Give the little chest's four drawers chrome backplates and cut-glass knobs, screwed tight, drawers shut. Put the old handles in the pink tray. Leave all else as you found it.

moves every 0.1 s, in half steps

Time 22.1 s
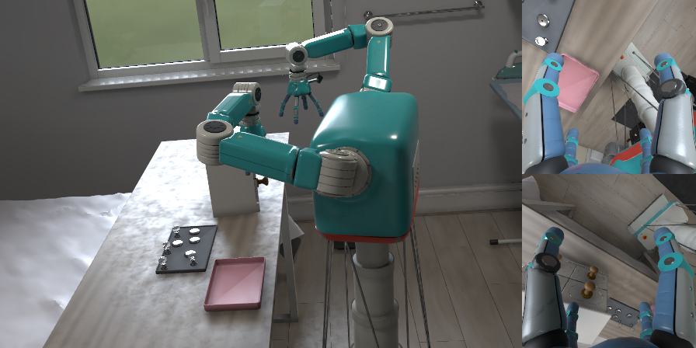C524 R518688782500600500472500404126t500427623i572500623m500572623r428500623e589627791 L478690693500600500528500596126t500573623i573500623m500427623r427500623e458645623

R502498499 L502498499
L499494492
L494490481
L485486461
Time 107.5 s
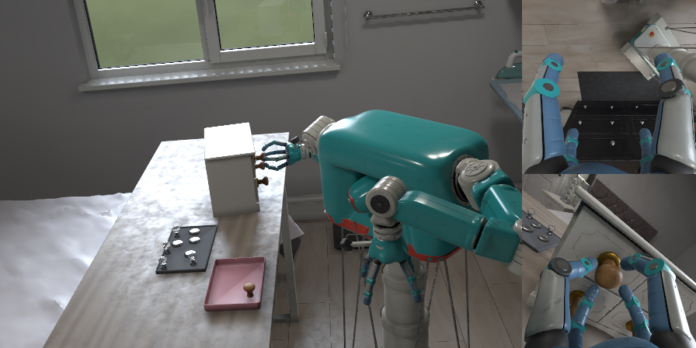C524 R484723780400500492492513599042t500472623i527500623m500527623r473500623e559748721 L550705540500600500434500575126t500573623i573500623m500427623r427500623e617670512

R503500501387500488500
R503498501387498488500
R503498501386500491500e516496497
R503500501385500489500t500503500i497500500m500497500r503500500
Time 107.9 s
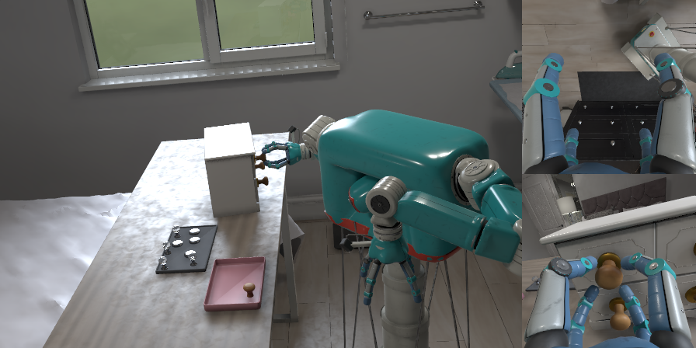C524 R484723780400500491496589546043t500472624i528500623m500528623r472500623e564746722 L550705540500600500434500575126t500573623i573500623m500427623r427500623e617670512

R503500501387500488500t500505499i495500499m500495499r505500499
R503500503394500490500i497500500m500497500r503500500
R503500501433500494500t500506500i496500500m500495500r505500500
Ri496500500m500496500
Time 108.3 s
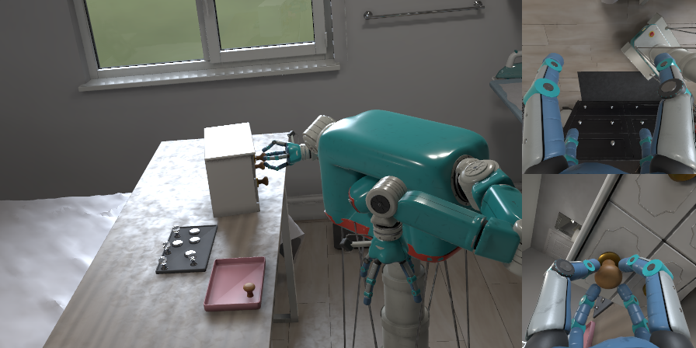C524 R484723780400500492502597477034t500477623i524500623m500524623r476500623e568743724 L550705540500600500434500575126t500573623i573500623m500427623r427500623e617670512

Ri496500500m500496500r504500500
R501500502t500502498i496500498m500496498r504500498
Rt500506496i492500496m500491496r509500496
Rt500508496i489500495m500489495r511500495
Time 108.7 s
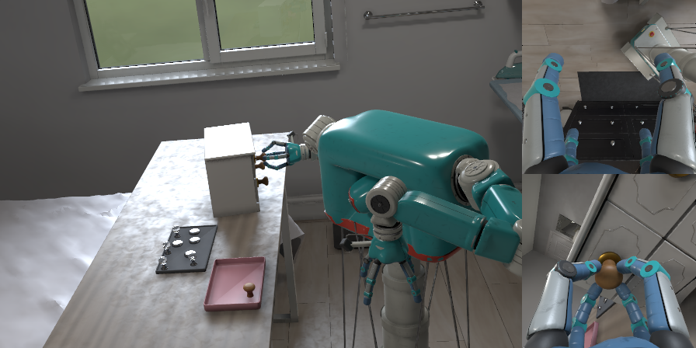C524 R483723780400500491502597476029t500479623i521500622m500521622r479500622e568743724 L550705540500600500434500575126t500573623i573500623m500427623r427500623e617670512

R503500503509500501500t500509496i489500495m500488495r512500495
R503500503548500505500e478514490
R503500503589500509500
R501498502609500511500
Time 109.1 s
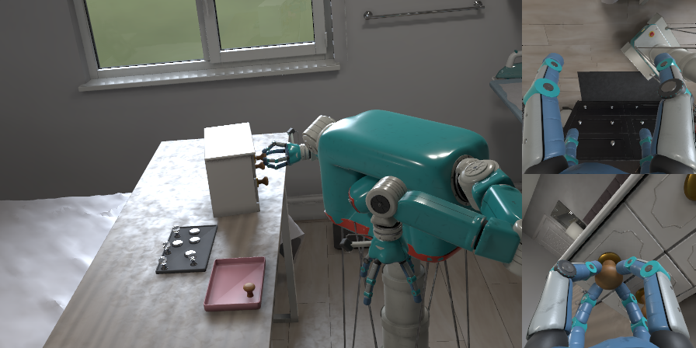C524 R483723780400499491499600500028t500479622i521500622m500520622r479500622e565745723 L550705540500600500434500575126t500573623i573500623m500427623r427500623e617670512

R501498502613502510500
R501500502615502511500
R501500502615500511500e467516488
R501498502613500512500
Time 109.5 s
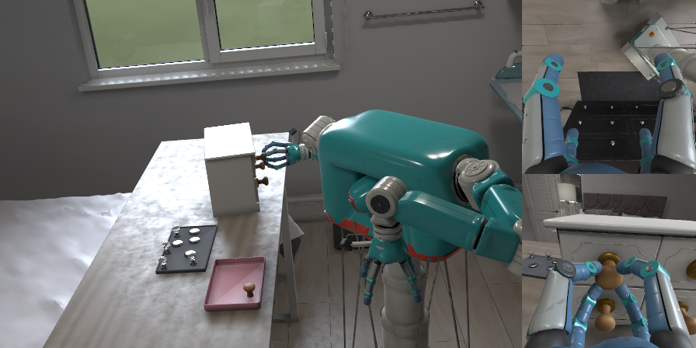C524 R483723780400500491493557582028t500479622i521500622m500520622r480500622e560747722 L550705539500600500434500575126t500573623i573500623m500427623r427500623e617670512

R501498502613500512500
R501498502613500512500
R501498502613500512500e469514489
R501498502613502512500
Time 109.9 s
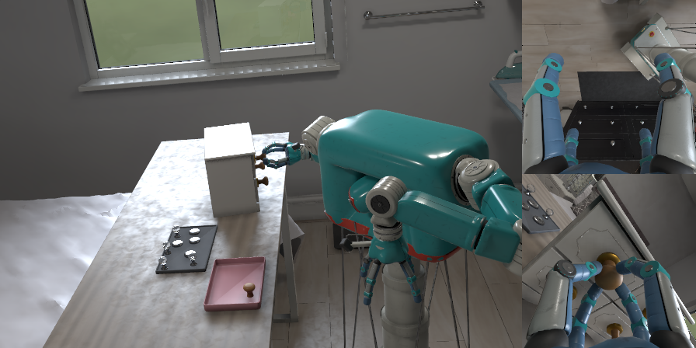C524 R483723780400500491491477597028t500479622i521500622m500520622r480500622e556749721 L550705540500600500434500575126t500573623i573500623m500427623r427500623e617670512

R501498502615502511500
R501498502615500511500
R501498502613500512500e472510490
R501498502613500512500
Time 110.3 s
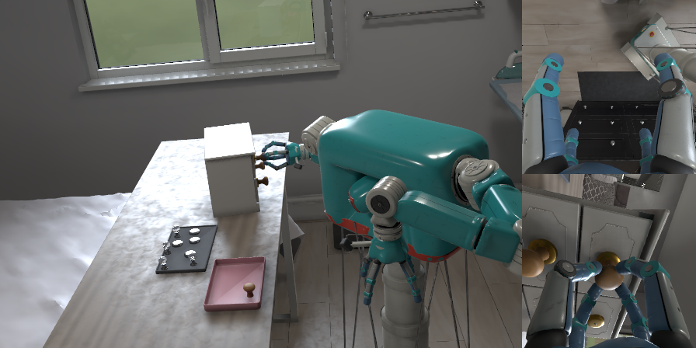C524 R483723780400500491496411546028t500479622i521500622m500520622r480500622e552750721 L550705540500600500434500575126t500573623i573500623m500427623r427500623e617670512

R499498503606500510500t500506498i492499497m500492497r509499497
R499498503565500506500t500502499i497500499m500497499r503500499
R501500502515500501500t500499500i501500500m500501500r499500500
R501500502456500495500t500498500i502500500m500502500r498500500
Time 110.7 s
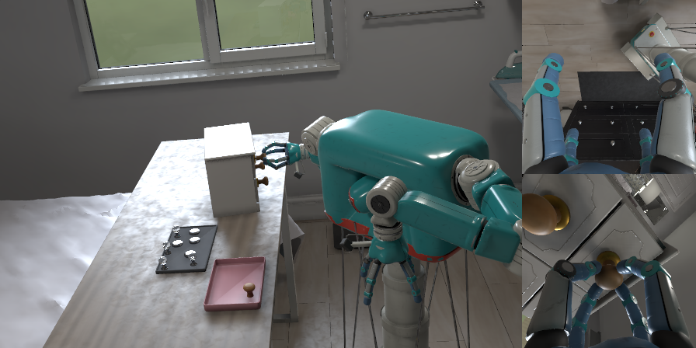C524 R483723780400500491500400499029t500478622i522500622m500521622r479500622e550751721 L550705540500600500434500575126t500573623i573500623m500427623r427500623e617670512

R503500501409500492500t500497500i503500500m500503500r496500500e503502491
R504500501389500490500t500496500i503500500m500503500r496500500
R505498503385500489500m500503500
R505498503385500489500i502500500m500503500r497500500
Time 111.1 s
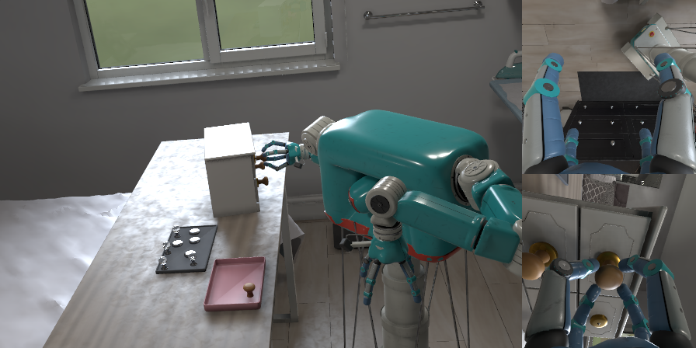C524 R483723780400500491495419559036t500475622i525500622m500524622r476500622e553750721 L550705540500600500434500575126t500573623i573500623m500427623r427500623e617670512

R503500501385500489500t500498501i502500501m500503501r497500501e510498492
R503500501387498488500i502500501m500503501
R503500501386498491500i502500501
R503500501385500489500t500499500
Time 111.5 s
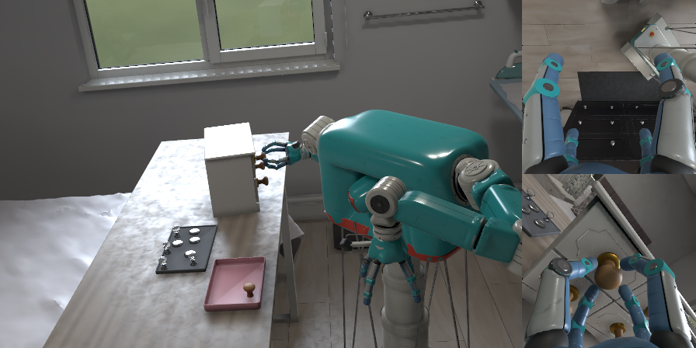C524 R484723780400500491491503600041t500473623i527500623m500527623r473500623e558748721 L550705540500600500434500575126t500573623i573500623m500427623r427500623e617670512

R503500501387500488500r499500500e513498494
R503500501387500488500i501500500
R501500502385500489500
R503500503385500489500
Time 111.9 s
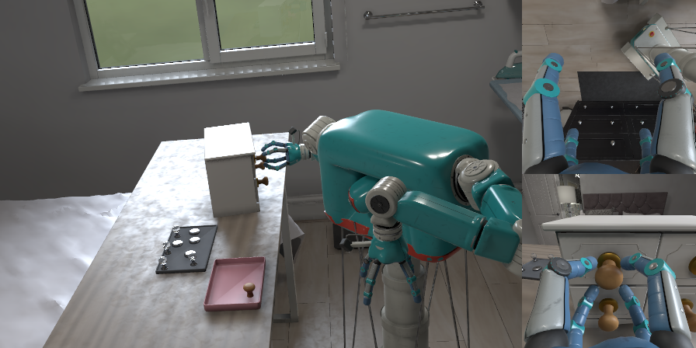C524 R483723780400500491495577563042t500472623i528500623m500528623r472500623e562746722 L550705540500600500434500575126t500573623i573500623m500427623r427500623e617670512

R503500503387500490500t500503500i497500500m500498500r503500500
R503500501387500490500t500504499i495500499m500494499r505500499e514494498
R503500501394498490500t500503500i497500500m500496500r503500500
R503500501435500494500t500505500i495500500m500495500r505500500
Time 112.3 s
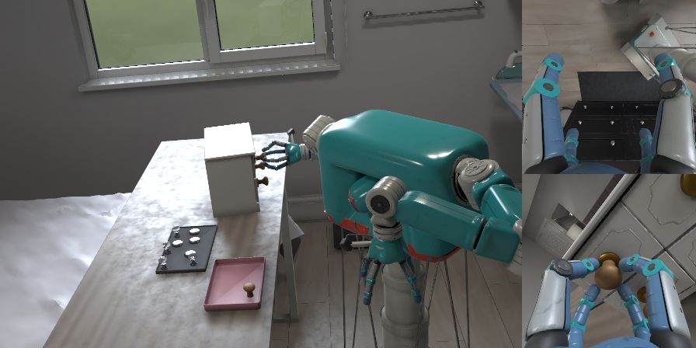C524 R483723780400500491500600495037t500475623i525500623m500525623r475500623e567744723 L550705540500600500434500575126t500573623i573500623m500427623r427500623e617670512

R503498501478500497500m500496500
R501498502t500502500i498500500m500499500r502500500
Rt500503499i496500498m500495498r504500498
Rt500506497i491500496m500490496r509500496
Rr510500496
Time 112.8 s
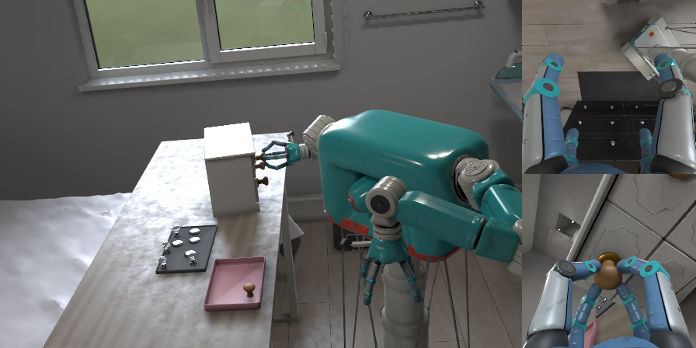C524 R483723780400500491502597476030t500478623i521500622m500521623r478500622e568743724 L550705540500600500434500575126t500573623i573500623m500427623r427500623e617670512

R503500501507500502500
R503498501548500505500
R503498501594500510500r508500497
R503498501615500511500
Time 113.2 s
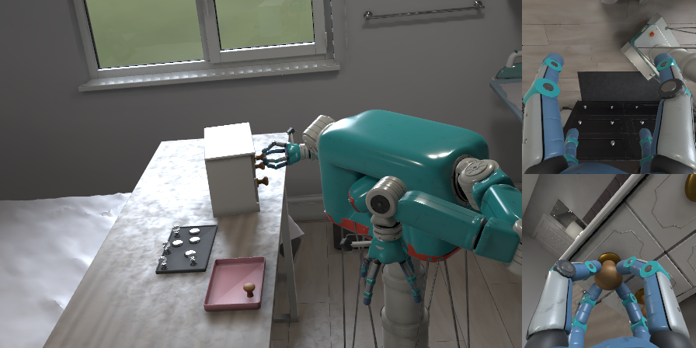C524 R483723780400500491499599512029t500479622i521500622m500521622r479500622e566744723 L550705540500600500434500575126t500573623i573500623m500427623r427500623e617670512

R503498503619502512500i492500497m500491496r509500497e466520486
R503498503619502512500t500507497i491500496m500489495r510500496
R503500501618500512500t500508497i489500496m500488495r512500495
R503500501618500512500i489500495m500487494
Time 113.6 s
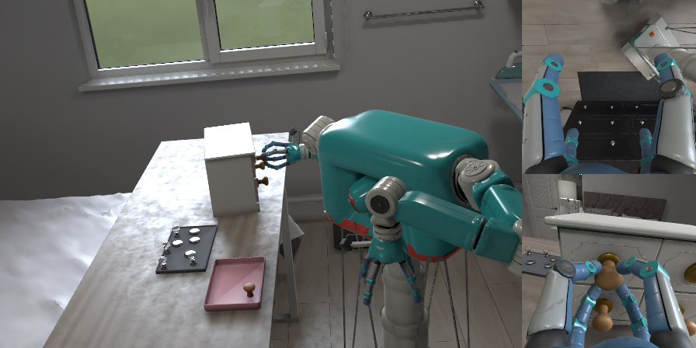C524 R483723780400500492493553584028t500479622i520500622m500520622r479500622e560747722 L550705540500600500434500575126t500573623i573500623m500427623r427500623e617670512

R504498501619500512500e469514489
R504498501619500512500
R503500503619500512500
R503500503619502512500
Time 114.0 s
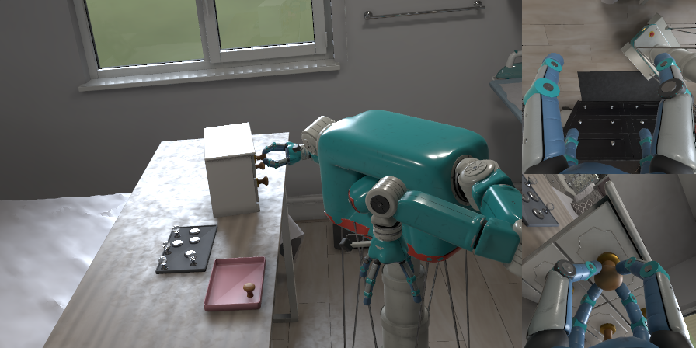C524 R484723780400500491492467594028t500479622i520500622m500520622r479500622e555749721 L550705539500600500434500575126t500573623i573500623m500427623r427500623e617670512

R503500503618502512500e471512488
R503498501617500510500
R503498501619500512500
R503498501619500512500e471508488
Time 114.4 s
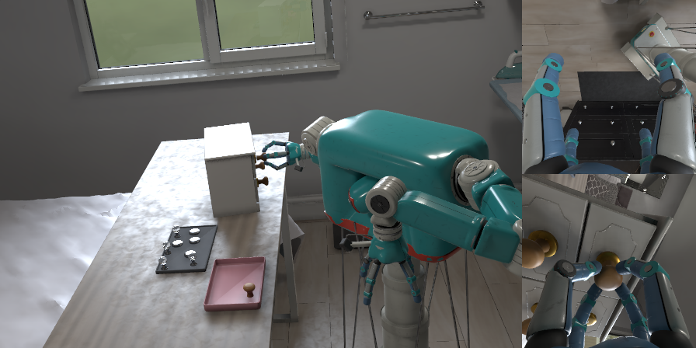C524 R484723780400500491497406534028t500479622i520500622m500520622r479500622e551750721 L550705540500600500434500575126t500573623i573500623m500427623r427500623e617670512

R503500503611502510500
R507500502570500507500
R513498502526500502500
R522498503t500507497i491499497m500490496r510499496
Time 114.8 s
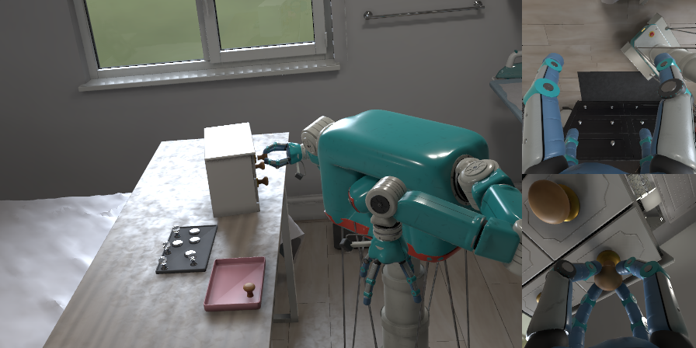C524 R485723780400500491502402481028t500479622i520500622m500520622r479500622e549751720 L550705540500600500434500575126t500573623i573500623m500427623r427500623e617670512

R528500503t500505498i494499498m500492497r507499497
R529500505i494499498r507499497
R527498504i493499497r507499497
R518498503i493499497r508499497
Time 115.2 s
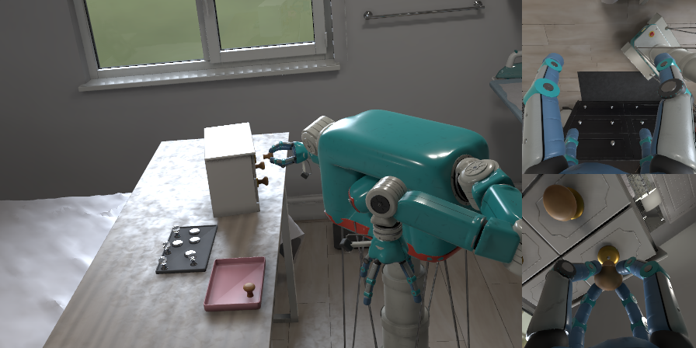C524 R490723781400500491501402481028t500479622i521500622m500520622r479500622e552750720 L550705540500600500434500575126t500573623i573500623m500427623r427500623e617670512

R509500501
hold
hold
R499484498497496497500
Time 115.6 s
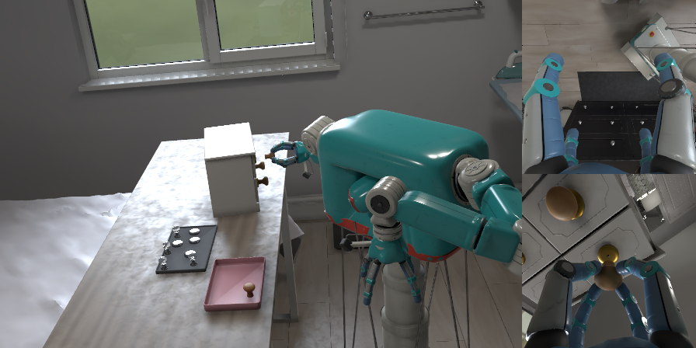C524 R491723781400500491501402482028t500479622i521500622m500520622r479500622e553750720 L550705540500600500434500575126t500573623i573500623m500427623r427500623e617670512

R497462490494492489500
R494432483491486480500
R491408473489482472500e518470568
R481396460486478464500e516452594
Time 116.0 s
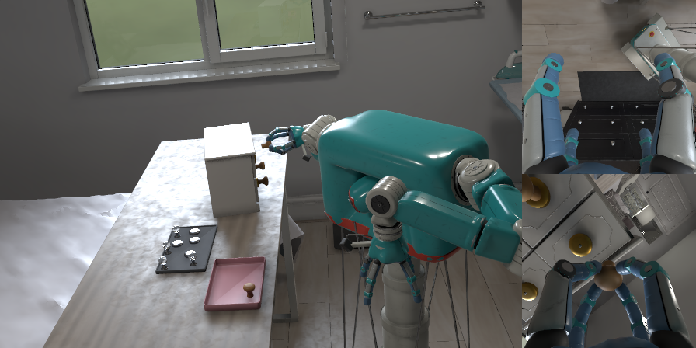C524 R489710776403513482489401487028t500479622i521500622m500520622r479500622e557745730 L550705540500600500434500575126t500573623i573500623m500427623r427500623e617670512

R468398447485476459500t500507497i491499496m500490496r510499496e510434608
R454416431483476455500t500508497i489499496m500488495r511499496e493426609
R440440419483478455500t500508496i489499495r512499495e472428602
R429472410486480458500i489499495r512499495e453442581
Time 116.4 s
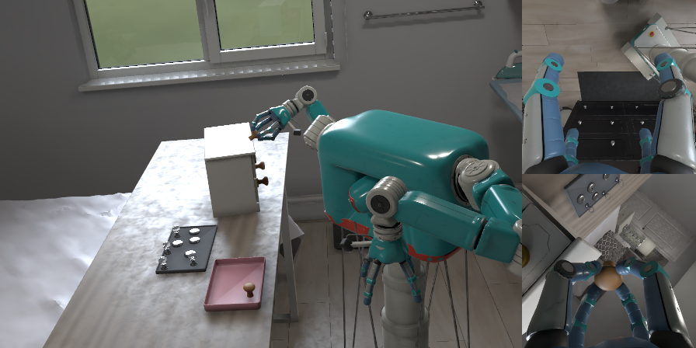C524 R477692759419543461456410494028t500479622i520500622m500520622r479500622e558730753 L550705540500600500434500575126t500573623i573500623m500427623r427500623e617670512

R423498405490484463500i489499495r512499495e436458561
R423520405492488469500i489499495m500487494r512499495e428476542
R425536406494492475500i489499496r512499495e420490526
R426548408496494480500
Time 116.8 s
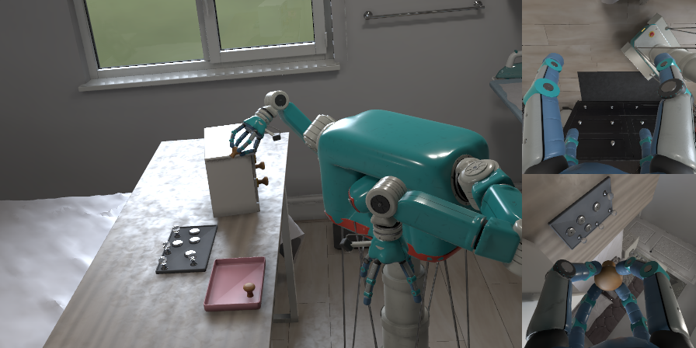C524 R460699737434557452437422494028t500479622i520500622m500520622r479500622e546724762 L550705540500600500434500575126t500573623i573500623m500427623r427500623e617670512

R429556410499494484500
R431560409500494487500
R432560408501494491500i489499495r512499495
R436562407504494492500e409524479
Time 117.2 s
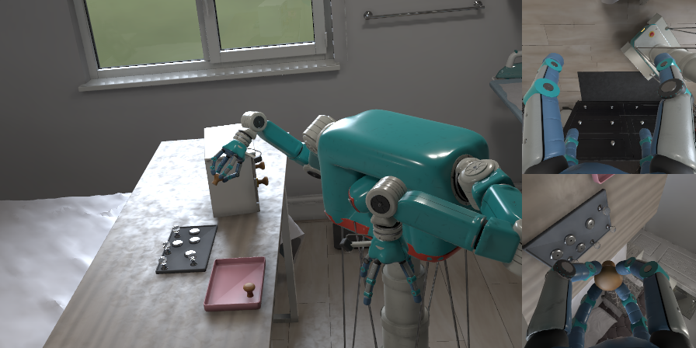C524 R445713717442563449431429491028t500479622i520500622m500520622r479500622e532726761 L550705540500600500434500575126t500573623i573500623m500427623r427500623e617670512

R438564407505494496500i489499495r512499495
R441564403508494498500i489499495r512499495
R445562402511492501500i489499496r512499495
R450560397516490503500i489499496r512499495
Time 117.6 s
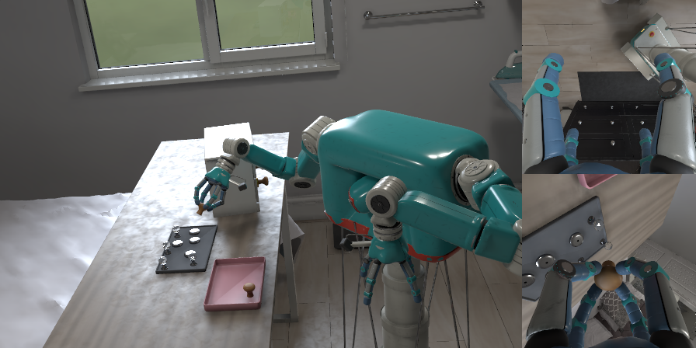C524 R433725698445567449430430484028t500479622i520500622m500520622r479500622e517731755 L550705540500600500434500575126t500573623i573500623m500427623r427500623e617670512

R455558395521488506500i489499496r512499495
R466554389528482510500i489499495r512499495e402510437
R476548388535476512500i489499495r512499495e398504432
R493538393542470512500i489499495r512499495e394490433
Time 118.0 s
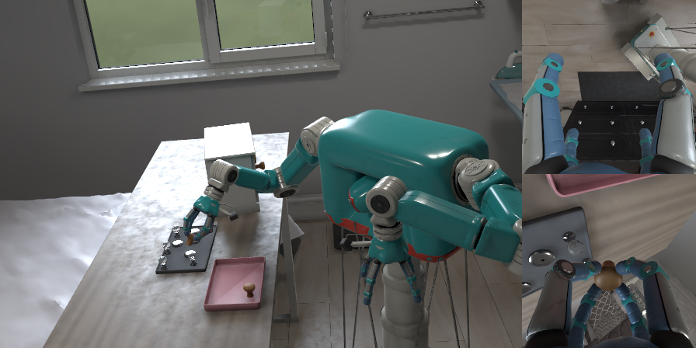C524 R425739671448574458439433457028t500479622i520500622m500520622r479500622e500733745 L550705540500600500434500575126t500573623i573500623m500427623r427500623e617670512

R508528403548464512500i489498495r512498495e397478435
R525518421552458511500i489498495r512498495
R537510438552454506500t500508497i489498495r512498495
R548506455551450500500t500506498i491498497m500490496r510498497
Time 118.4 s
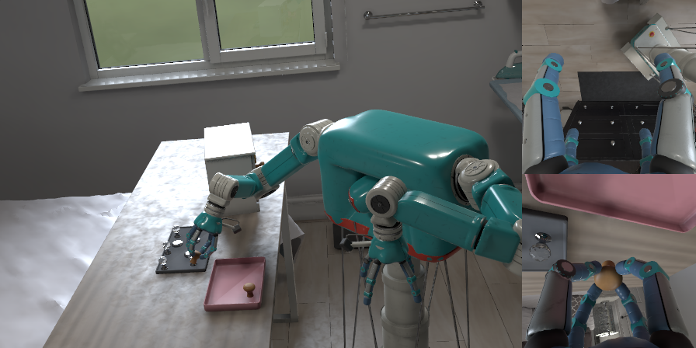C524 R429743656453583471460450423028t500479622i520500622m500520622r479500622e482726735 L550705539500600500434500575126t500573623i573500623m500427623r427500623e617670512

R555502468549448497500t500505498i493498497m500491497r508498497
R562502478546446493500i494498497m500492497r508498497
R565502487541444489500i493498497r509498497e449462460
R570504496537440484500i492498497m500491496r509498497e450446476
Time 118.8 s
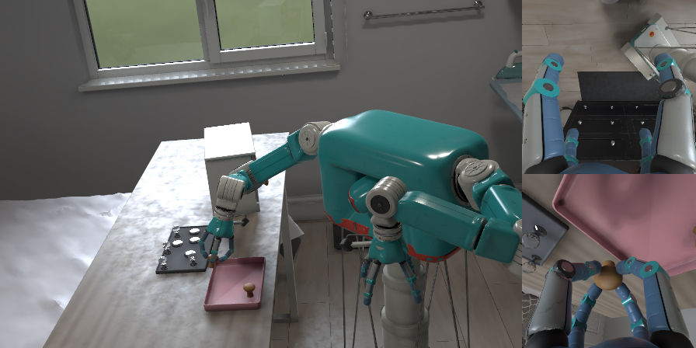C524 R444745650468594486501486401029t500479622i521500622m500520622r479500622e470718728 L550705539500600500434500575126t500573623i573500623m500427623r427500623e617670512

R571506504532440481500t500507497i491498496m500489495r510498496e455438483
R573510512527440479500t500508497i489498496m500488495r512498495e467448488
R575514518522438476500i489498495m500487494r512498494e482474491
R569514520517442475500i489498495r512498494e492496488
